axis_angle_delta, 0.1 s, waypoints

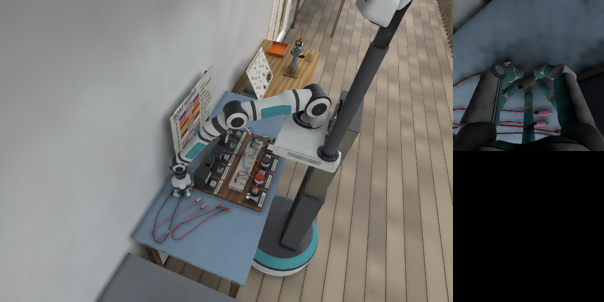R 595 324 819, 0 0 -100, -99 -13 0, 41, tips 0 -28 147, 27 -9 146, 17 23 147, -17 23 146, -27 -9 147. Base. Camera 84 1070 2196, 22 -62 -76, -93 -38 4

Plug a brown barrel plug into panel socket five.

position: -0.1 0.0 -0.5; rotation: 0.60 -0.79 -0.14 0.1; gripper: 3.1; thumb: 0.0 0.5 0.0; index: -0.4 0.1 0.0; middle: -0.3 -0.4 0.0; ring: 0.3 -0.4 0.0; little: 0.5 0.1 0.0
base: 0.0 0.0 0.0
